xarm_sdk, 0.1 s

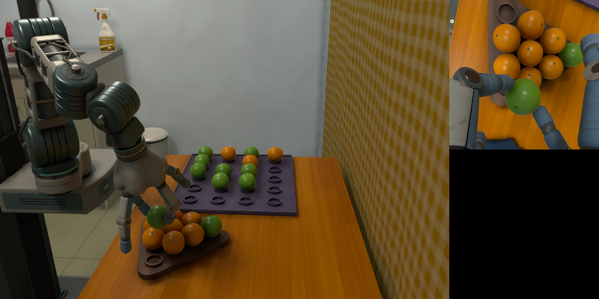R 418 -334 128, 14 25 -96, 87 -49 0, 43, tips 0 -32 157, 100 0 155, 0 30 157, -97 0 156. Base. Camera 650 -1096 580, -10 92 -37, 99 10 -3
arm.set_servo_cartesian([417.7, -334.1, 127.6, 179.9, -16.8, 61.0])
arm.set_gripper_position(228)
arm.move_thumb(0.0, -31.7, 156.7)
arm.move_index(99.6, 0.0, 154.8)
arm.move_middle(0.0, 30.3, 156.7)
arm.move_ring(-97.4, 0.0, 155.7)
base.move(0.0, 0.0, 0.0)

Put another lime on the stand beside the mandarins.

arm.set_servo_cartesian([405.4, -353.7, 103.4, 180.1, -17.8, 60.6])
arm.set_gripper_position(151)
arm.move_thumb(0.0, -27.3, 155.4)
arm.move_index(97.0, 0.0, 155.6)
arm.move_middle(0.0, 23.3, 154.6)
arm.move_ring(-97.2, 0.0, 155.7)
